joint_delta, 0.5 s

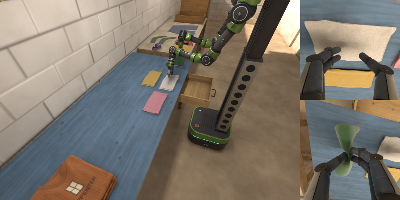R joints -14 9 99 -41 -101 -105, 524 -185 978, 0 0 -100, -30 95 0, 4, tips 0 -13 145, 12 9 146, -12 8 146. L joints -19 16 75 -39 -103 -75, 534 132 887, 0 0 -100, 0 100 0, 44, tips 0 31 146, 12 -30 147, -12 -30 146. Torso joints 751. Base. Camera 211 1416 1725, 29 -69 -67, -93 -38 -2

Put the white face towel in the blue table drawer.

R500500500500500500496t500514494i500490496m500489495 L500501467504525520501t500500500i500500500m500500500
